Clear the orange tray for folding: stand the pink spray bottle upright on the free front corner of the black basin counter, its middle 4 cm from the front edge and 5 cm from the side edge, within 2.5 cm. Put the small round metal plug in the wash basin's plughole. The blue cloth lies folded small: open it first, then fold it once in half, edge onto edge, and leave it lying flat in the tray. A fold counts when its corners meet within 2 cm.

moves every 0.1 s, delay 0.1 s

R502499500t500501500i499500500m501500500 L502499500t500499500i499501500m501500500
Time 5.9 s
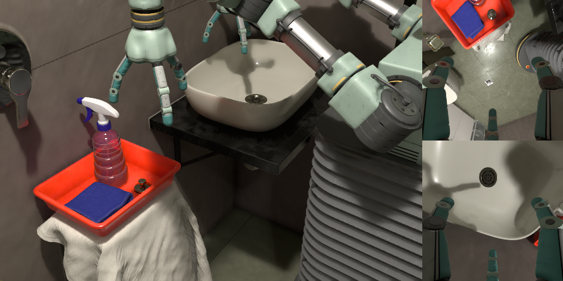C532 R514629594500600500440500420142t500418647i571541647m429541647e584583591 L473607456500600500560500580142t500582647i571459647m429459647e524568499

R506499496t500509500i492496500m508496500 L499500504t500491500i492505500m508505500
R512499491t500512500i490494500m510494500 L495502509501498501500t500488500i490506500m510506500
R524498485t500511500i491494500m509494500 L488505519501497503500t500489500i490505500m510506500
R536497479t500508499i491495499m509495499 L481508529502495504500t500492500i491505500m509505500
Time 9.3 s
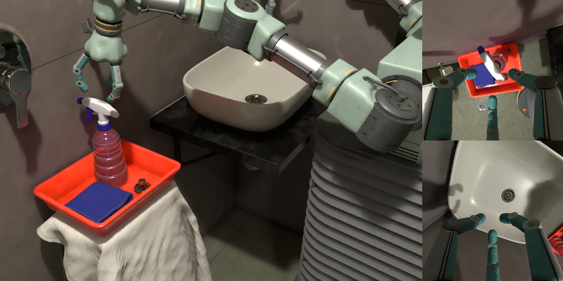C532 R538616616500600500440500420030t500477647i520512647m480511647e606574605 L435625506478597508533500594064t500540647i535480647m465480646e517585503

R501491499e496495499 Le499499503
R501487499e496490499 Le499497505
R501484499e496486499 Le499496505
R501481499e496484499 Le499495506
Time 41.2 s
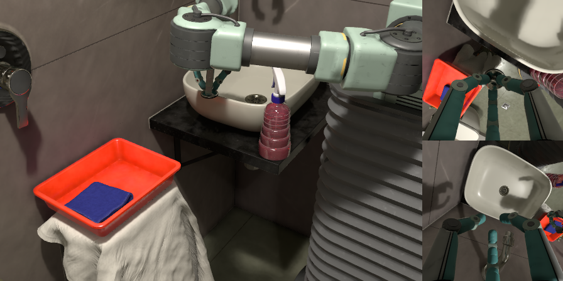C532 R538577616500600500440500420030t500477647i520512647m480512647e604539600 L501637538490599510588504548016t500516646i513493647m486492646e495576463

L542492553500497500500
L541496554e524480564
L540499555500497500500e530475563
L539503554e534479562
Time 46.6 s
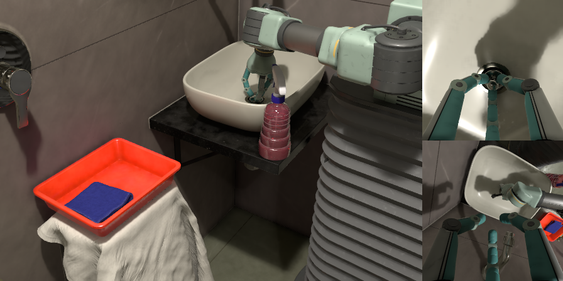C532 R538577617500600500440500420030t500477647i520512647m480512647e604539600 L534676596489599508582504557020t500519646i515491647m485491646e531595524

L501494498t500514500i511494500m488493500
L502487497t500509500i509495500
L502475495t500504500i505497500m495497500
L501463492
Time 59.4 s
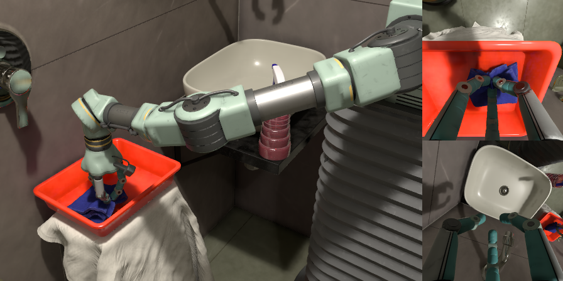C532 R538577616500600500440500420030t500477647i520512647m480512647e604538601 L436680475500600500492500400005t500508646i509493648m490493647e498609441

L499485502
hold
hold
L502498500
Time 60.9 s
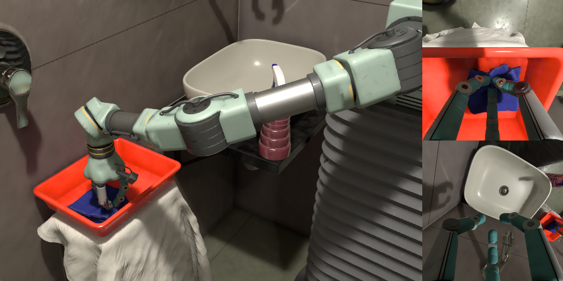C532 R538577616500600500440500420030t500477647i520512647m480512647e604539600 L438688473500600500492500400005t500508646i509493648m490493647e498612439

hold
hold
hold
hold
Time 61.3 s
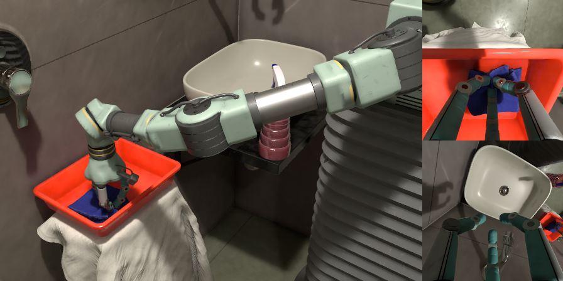C532 R538577616500600500440500420030t500477647i520512647m480512647e604539600 L438688473500600500492500400005t500507646i509493648m490493647e498612439

L502499500
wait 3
Lt500473480i463523465m534521468
Lt500491492i482512484m517511486
Lt500514499i507497496m493497497
Lt500521500i517491498m485492499
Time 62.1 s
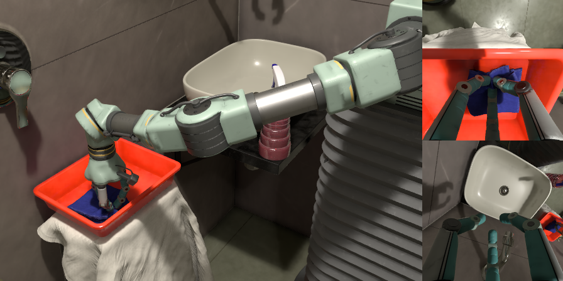C532 R538577616500600500440500420030t500477647i520512647m480512647e604539600 L438688473500600500492500400008t500511645i511494646m489494646e498612439

Lt500523502i518490500m483490501
Lt500514501i515491501m486492502
Lt500504501i505497501m494496501
Lt500499500
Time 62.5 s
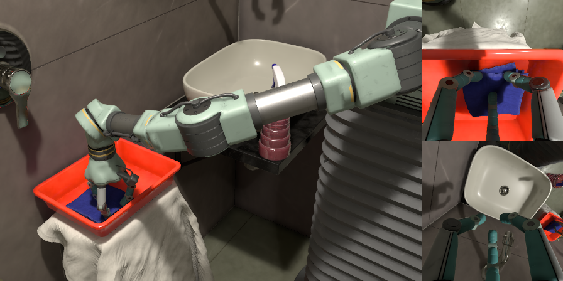C532 R538577616500600500440500420030t500477647i520512647m480512647e604539600 L438688473500600500492500400047t500532647i528484646m473485646e498612439

Lt500495499i494503499m506503499
Lt500488496i485508495m515509495
Lt500485494i481511491m520512491
Lt500491497i488507495m512507495
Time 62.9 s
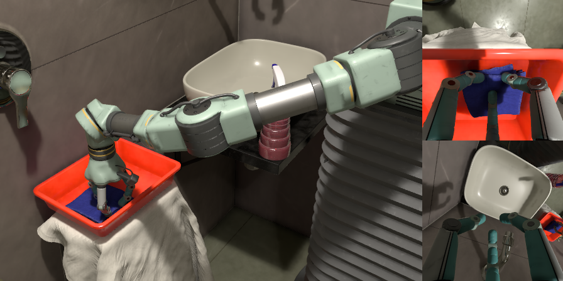C532 R538577616500600500440500420030t500477647i520512647m480512647e604539600 L438688473500600500492500400021t500520643i515491642m485492642e498612439

Lt500498500i498502500m503501500
Lt500502503i504498504m496498504
Lt500503503i505497504m495497504
hold
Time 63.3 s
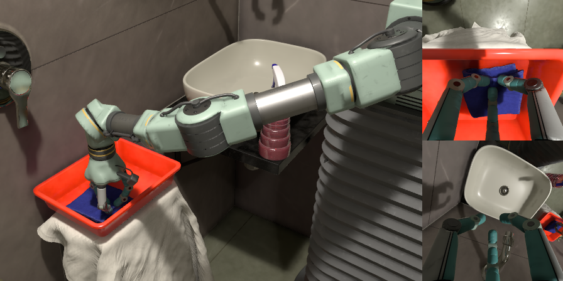C532 R538577616500600500440500420030t500477647i520512647m480512647e604539600 L438688473500600500492500400018t500519644i514492643m487493643e498612439

Li503498502
hold
Lt500501501i502499501m498499501
hold
L502497499
L502493499i501499501m499499501
L502489500
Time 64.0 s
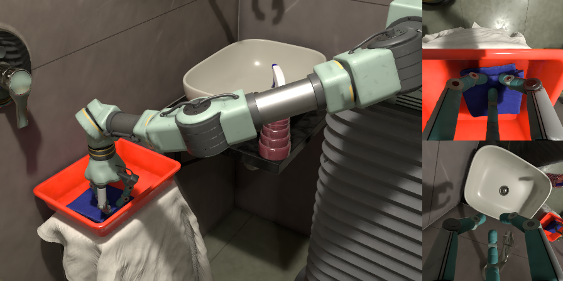C532 R538577616500600500440500420030t500477647i520512647m480512647e604539600 L438688473500600500492500400024t500521646i517490645m484491645e498612439

L502485500
L502485501
L502489500t500509501i508496501m491495501
hold
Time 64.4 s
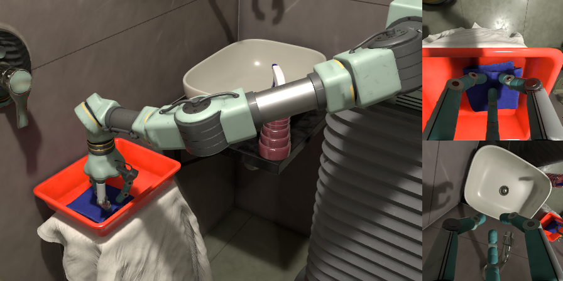C532 R538577616500600500440500420030t500477647i520512647m480512647e604539600 L438684473500600500492500400028t500523646i519489646m482489646e498610437

Lt500507500i507496500
hold
hold
hold
L503502500
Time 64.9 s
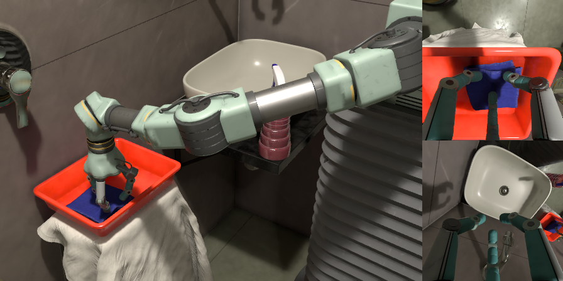C532 R538577616500600500440500420030t500477647i520512647m480512647e604539600 L438683473500600500492500400044t500530646i526485646m474485647e498610437

L503507500
L504511500
L504511499
L504507499
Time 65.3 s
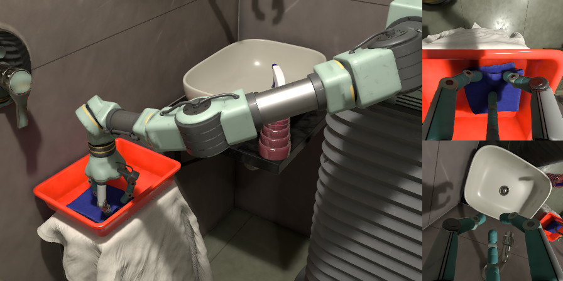C532 R538577616500600500440500420030t500477647i520512647m480512647e604539600 L439687473500600500492500400044t500530646i526485646m474485647e499611438

hold
L502499500
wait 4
Lt500496500i497502500m504502499
Li496502500m505503500
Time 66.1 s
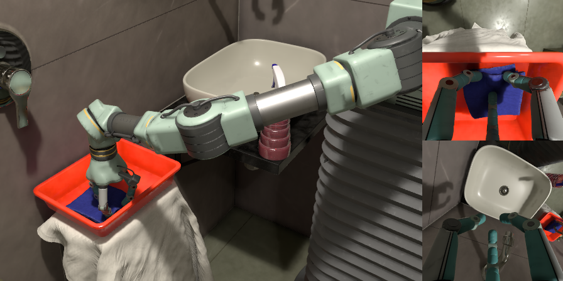C532 R538577616500600500440500420030t500477647i520512647m480512647e604539600 L439688473500600500492500400043t500529646i526485646m474485647e499612438

Lt500495500i496502500
Lt500495500i496502500m504502500
Lt500495500i496502500m505503500
Lt500495500i496502500m505503500
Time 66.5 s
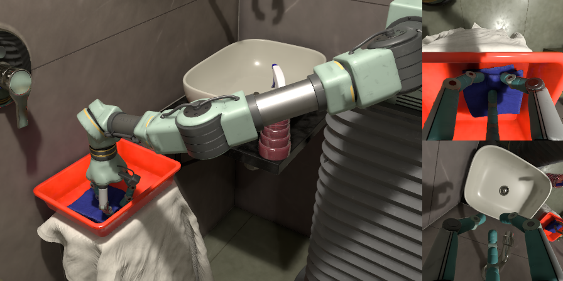C532 R538577616500600500440500420030t500477647i520512647m480512647e604539600 L439688473500600500492500400031t500523646i521488647m479488647e499612438

Lt500495500i496502500m505503500
Lt500495500i496503500m505503500
Lt500495500i496503500m505503499
Lt500495500i496503500m506503499
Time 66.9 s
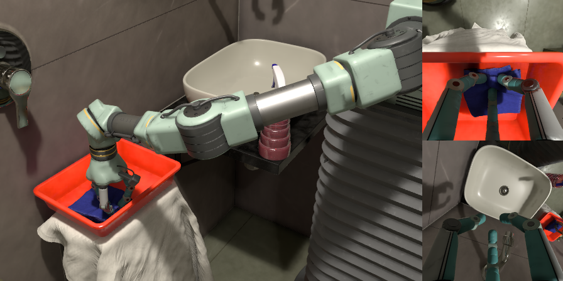C532 R538577616500600500440500420030t500477647i520512647m480512647e604539600 L439688473500600500492500400020t500517647i517490647m484491647e499612438

Lt500495500i495502500m506503499
Lt500495500i495502500
Lt500494500i495503500m505503500
Lt500494499i494503499m506504499
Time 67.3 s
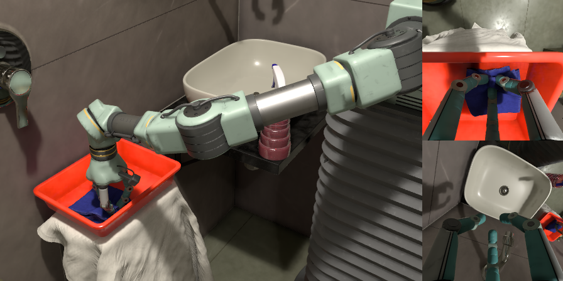C532 R538577616500600500440500420030t500477647i520512647m480512647e604539600 L439688473500600500492500400013t500513648i514492648m487492648e499612438

Lt500493499i493504499
Lt500497498i493504498m507505498
Lt500492496i490506495m510507495
Lt500479488i475515482m526515482
Lt500468479i464521467m537521466
Lt500466475i461523462m539523460
L502498500m539523461
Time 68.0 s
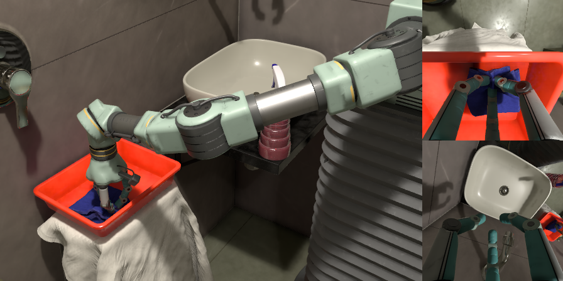C532 R538577616500600500440500420030t500477647i520512647m480512647e604539600 L439688473500600500492500400005t500509647i510493647m491493648e499612438

L500492501t500468476i463523463
L499486502
L496478504
L496474505
L496473505
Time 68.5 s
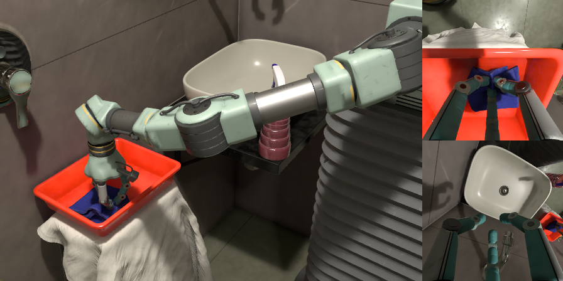C532 R538577616500600500440500420030t500477647i520512647m480512647e604539600 L438684473500600500492500400005t500509647i510492647m491493648e498609439

L497477504
L498484503
hold
hold
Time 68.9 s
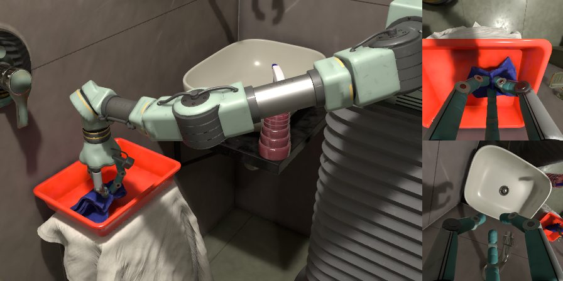C532 R538577616500600500440500420030t500477647i520512647m480512647e604539600 L436677475500600500492500400005t500509647i510492647m491493648e497607440

hold
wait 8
L505506498
L507514497
L509521495
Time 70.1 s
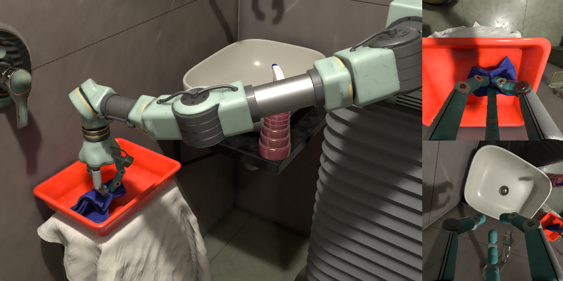C532 R538577616500600500440500420030t500477647i520512647m480512647e604539600 L437678475500600500492500400005t500509647i510492647m491493648e497608439

L508521495
L506514496
hold
L503500500
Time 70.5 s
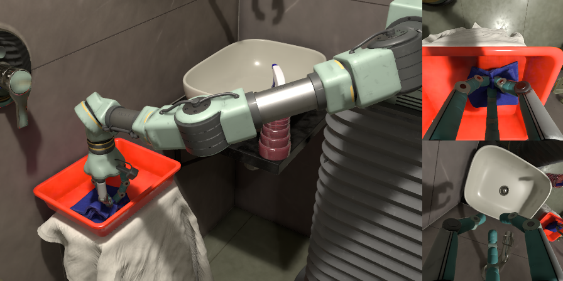C532 R538577616500600500440500420030t500477647i520512647m480512647e604539600 L438685473500600500492500400005t500509647i510492647m491493648e498611438

hold
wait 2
Lt500472480i466522468m535522467
Lt500488491i482513485m519512484
Lt500508499i503500497m497500497
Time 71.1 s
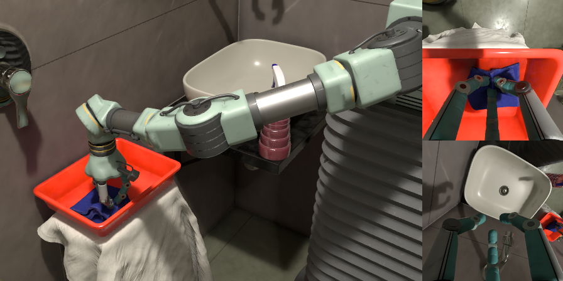C532 R538577616500600500440500420030t500477647i520512647m480512647e604539600 L439685473500600500492500400006t500509647i510493647m490493647e498611438

Lt500515500i511495499m488494499
Lt500516501i512494500m487493500
Lt500512501i512494501m488493501
Lt500503500i505498501m496497500
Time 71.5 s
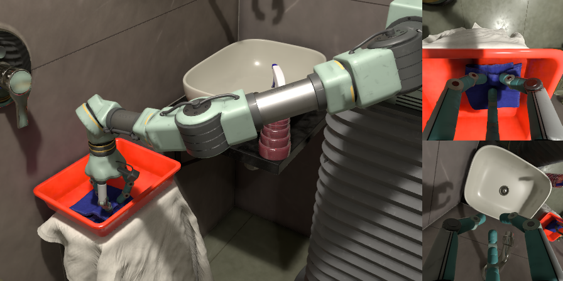C532 R538577616500600500440500420030t500477647i520512647m480512647e604539600 L439685473500600500492500400034t500526647i521488646m479488646e498611438

Lt500499500i500500501m500500501
Lm502501500
hold
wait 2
L502495500500503500500t500501500i501499500m499499500
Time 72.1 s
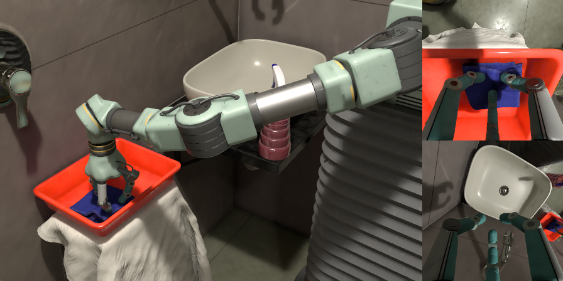C532 R538577616500600500440500420030t500477647i520512647m480512647e604539600 L439685473500600500492500400033t500525647i521488647m479488647e498611438

L502492500500507500500
L501487500500512500500
L501484500500516500500
L500486500500519500500
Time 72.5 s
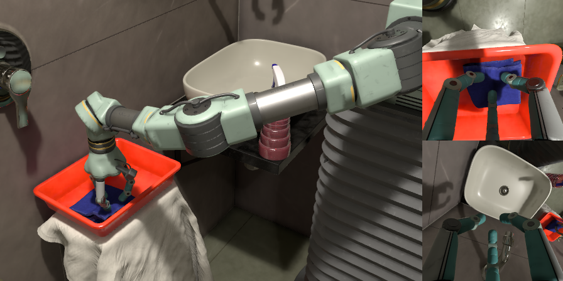C532 R538577616500600500440500420030t500477647i520512647m480512647e604539600 L439682473500600500480500402035t500526647i522487647m478487647e498610437

L500491501500521500500
L501496501500522500500
L501498501500522500500
L501498501500522500500
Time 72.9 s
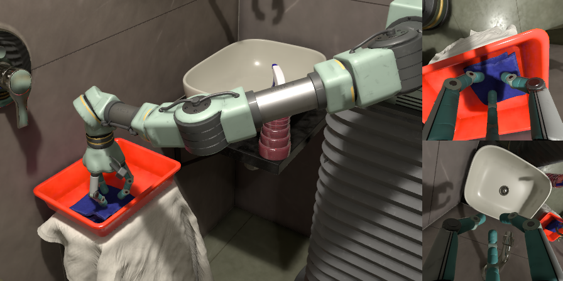C532 R538577616500600500440500420030t500477647i520512647m480512647e604539600 L438681474501600500453500412036t500526647i522487647m478487647e498610437

L500498501500522500500
L500498501500522500500
L500498501500522501500
L500498502500522501500
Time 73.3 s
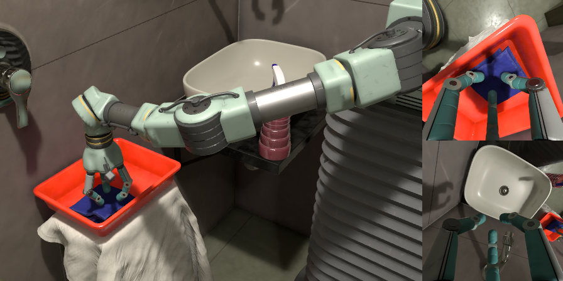C532 R538577616500600500440500420030t500477647i520512647m480512647e604539600 L438681474501600500434500425036t500526647i522487647m478487647e498610439

L500499501500522500500
L501499501500522500500
L501499501500522500500e499499508
L501499501500519500500
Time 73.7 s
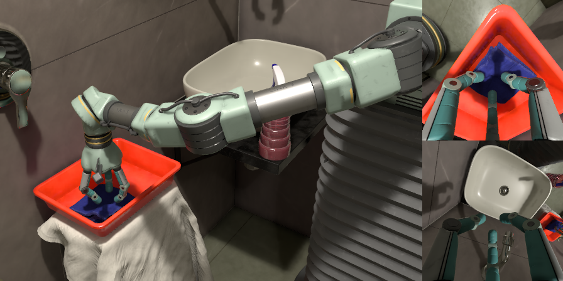C532 R538577616500600500440500420030t500477647i520512647m480512647e604539600 L437681474500600500416500446036t500526647i522487647m478487647e498611440

L500501501500515500500
L501506501
L501512500500504501500
L502515500
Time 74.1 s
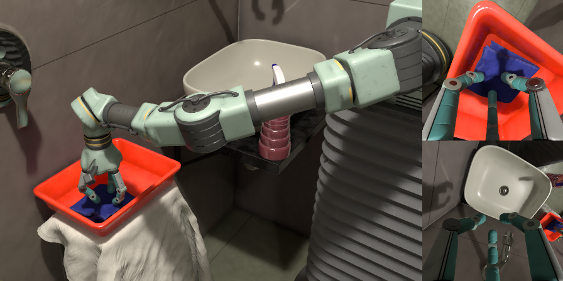C532 R538577616500600500440500420030t500477647i520512647m480512647e604539600 L437683475501600500410500457036t500526647i522487647m478487647e498611441

L502515500
L502510500
hold
hold
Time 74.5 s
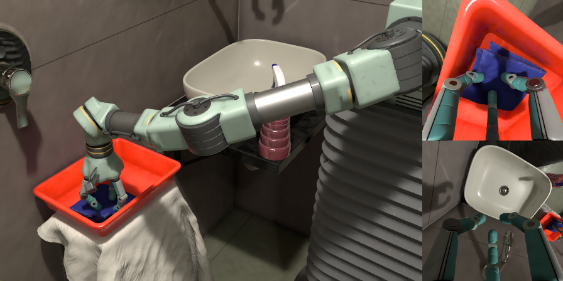C532 R538577616500600500440500420030t500477647i520512647m480512647e604539600 L437688475500600500409500458035t500526647i522487647m478487647e498613443

hold
hold
Li501500499
hold
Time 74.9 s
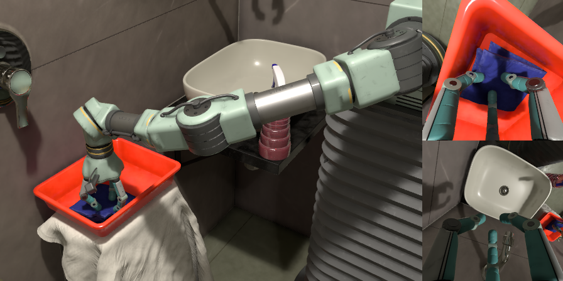C532 R538577616500600500440500420030t500477647i520512647m480512647e604539600 L437688475500600500409500458035t500526647i522487647m478487647e498613443

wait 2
Lt500496500i498501501m503503500
Lt500495500i497501501m504503500
Lt500495500i497502501m504503500
Lt500495500i495503500m505503500
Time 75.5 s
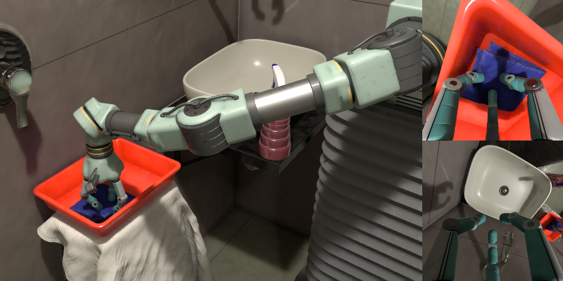C532 R538577616500600500440500420030t500477647i520512647m480512647e604539600 L437688475500600500409500458029t500522647i521488647m481489647e498613443

Lt500495500i495503500m505503500
Lt500495500i495503500m505503500
Lt500495500i495503500m505503500
Lt500494500i494503500m505503500
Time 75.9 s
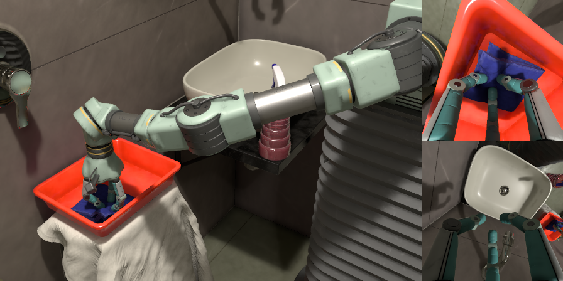C532 R538577616500600500440500420030t500477647i520512647m480512647e604539600 L437688475500600500409500458018t500516647i516491647m485492647e498613443

Lt500494499i494503499m505503499
Lt500494499i494504499m506503499
Lt500494499i494504499m506503499
Lt500494500i494504499
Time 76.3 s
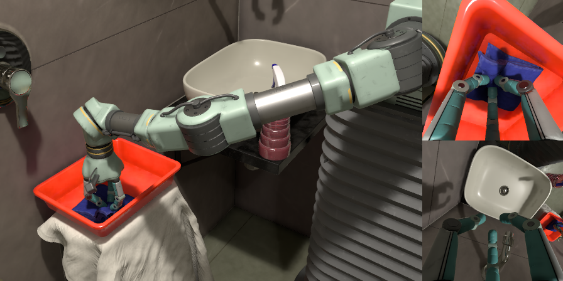C532 R538577616500600500440500420030t500477647i520512647m480512647e604539600 L437688475500600500409500458009t500512647i512493648m489494648e498613443

Lt500498499i493505498m506504499
Li497502498m507504499
Lt500497498i495503497m504502498
Lt500483492i481511488m517510488
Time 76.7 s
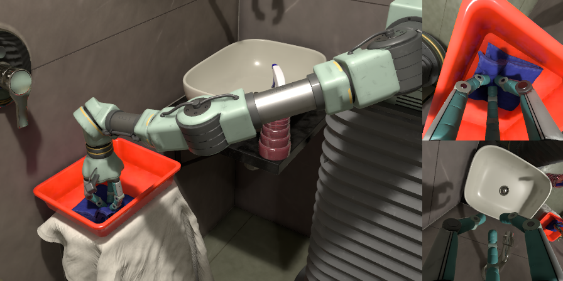C532 R538577616500600500440500420030t500477647i520512647m480512647e604539600 L437688475500600500409500458008t500512648i511493648m491495648e498613443

Lt500472483i467519474m530517473
Lt500466475i460523461m538522461
L502497500t500467476
L501492501
L499485503
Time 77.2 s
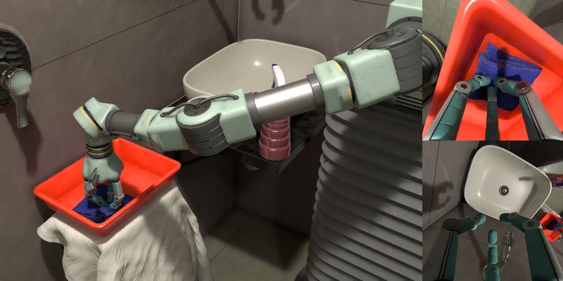C532 R538577616500600500440500420030t500477647i520512647m480512647e604539600 L437687475500600500409500458004t500509647i510493647m492494647e498613443

L497478504
L496474505
L496474504
L497477504
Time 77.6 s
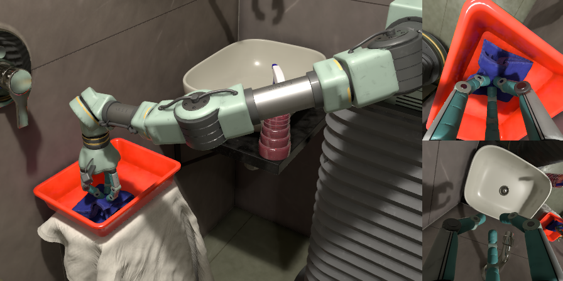C532 R538577616500600500440500420030t500477647i520512647m480512647e604539600 L434680476500600500409500458004t500509647i510493647m492494647e497610444

L499484502
hold
hold
hold
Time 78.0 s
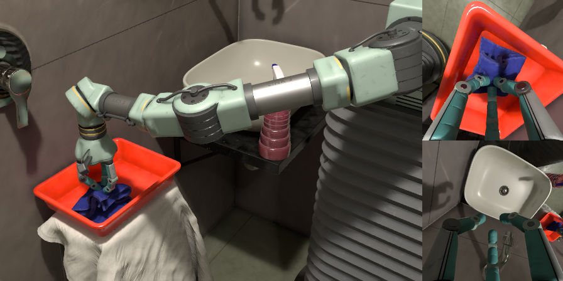C532 R538577616500600500440500420030t500477647i520512647m480512647e604539600 L434677477500600500409500458004t500509647i510493647m492494647e497608445

L501489501500497500500
L500478501501495501500
L499462503501491502500
L498452502501489503500
L498454502501489503500
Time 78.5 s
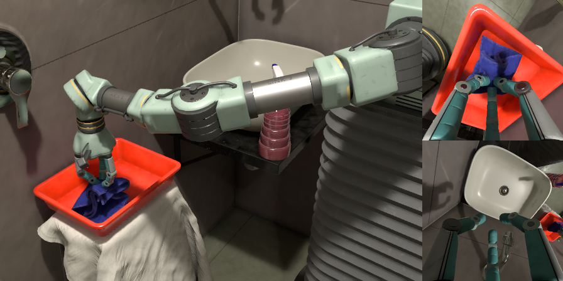C532 R538577616500600500440500420030t500477647i520512647m480512647e604539600 L433669477499600500413499451004t500509647i510494647m492494647e496604443

L499463502501491502500
L500477501500494501500
L501488501
hold
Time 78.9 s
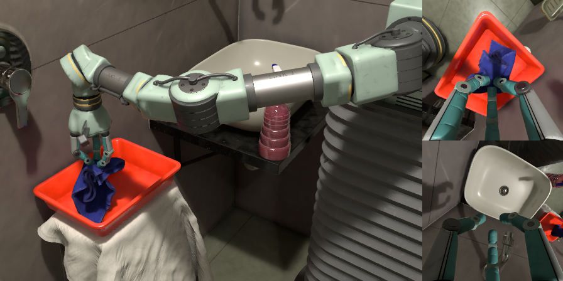C532 R538577616500600500440500420030t500477647i520512647m480512647e604539600 L432657478496600501418498443004t500509647i510494647m492494647e495599442

hold
hold
hold
hold
